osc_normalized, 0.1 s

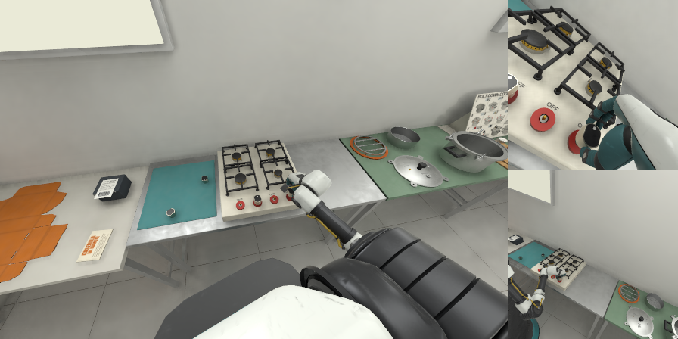R 378 -382 113, 0 0 -100, 97 -25 0, 31, tips 15 23 124, 24 69 125, 6 68 125, -10 43 56, -22 42 51. Base. Head -26 49. Camera 60 -39 760, 59 -28 -75, -44 -90 0

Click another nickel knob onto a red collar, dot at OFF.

[-0.009, -0.003, -0.013, 0.001, 0.000, -0.028, 0.67, 0.000, 0.000, 0.000, 0.000, 0.000, 0.000, 0.000, 0.000, 0.000, 0.000, 0.000, 0.000, 0.000, 0.000, 0.000, 0.000, 0.000, 0.000, 0.000, 0.000]
